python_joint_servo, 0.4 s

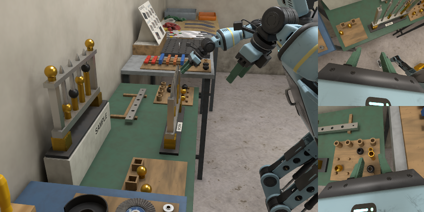R joints 117 77 -108 93 80 -30 12, 595 -490 118, 67 12 -73, 18 -98 1, 42. L joints 154 85 -86 127 -67 90 -167, 380 339 396, 41 -29 -86, -57 -82 0, 56. Torso joints 409. Base. Camera 495 1244 718, 12 -89 -44, -99 -14 0
right.servo_j([2.034, 1.339, -1.883, 1.627, 1.392, -0.525, 0.216])
right.gripper.move(0.042)
left.servo_j([2.685, 1.484, -1.505, 2.211, -1.175, 1.576, -2.909])
left.gripper.move(0.056)
torso.move(0.409)
base.move(0.000, 0.000, 0.000)

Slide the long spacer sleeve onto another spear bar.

right.servo_j([1.941, 1.231, -1.890, 1.494, 1.411, -0.427, 0.205])
